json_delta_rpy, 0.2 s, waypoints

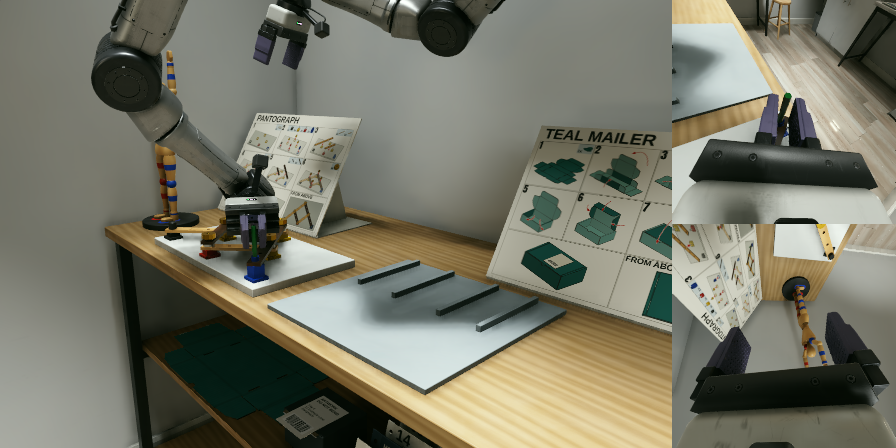R 494 237 396, 15 35 -93, -85 53 6, 94. L 164 261 91, -96 -14 -24, -15 99 0, 17. Camera -702 146 336, 97 -3 -25, -3 -100 -1

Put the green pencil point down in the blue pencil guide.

{"right": {"position": {"x": 0.0, "y": 0.1, "z": -0.1}}, "left": {"position": {"x": 7.9, "y": 1.3, "z": 2.2}}}
